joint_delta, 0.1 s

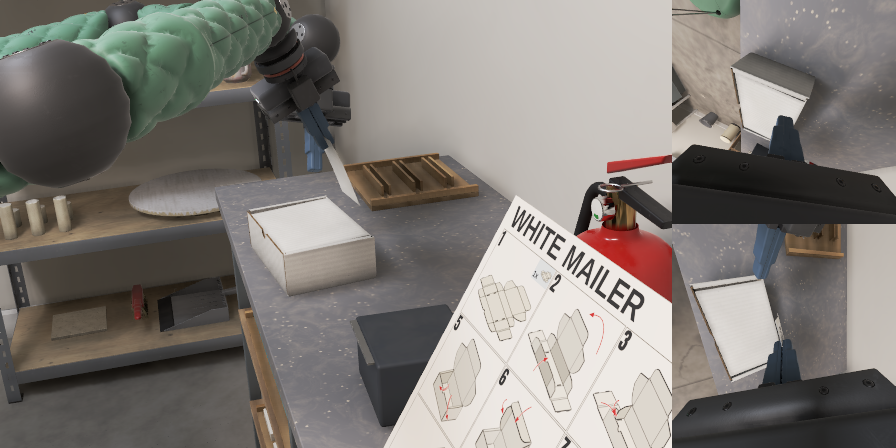R joints 109 39 -97 109 87 -71 -28, 799 -62 999, 39 20 -90, 90 13 42, 0. L joints 98 39 -95 95 -59 71 -27, 802 58 925, -15 -49 -86, 96 14 -24, 0. Torso joints 497. Base. Camera 601 -1273 1331, 16 92 -36, 98 -19 -7

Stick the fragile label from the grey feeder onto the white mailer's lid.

R495510484523485517511499 B500500500
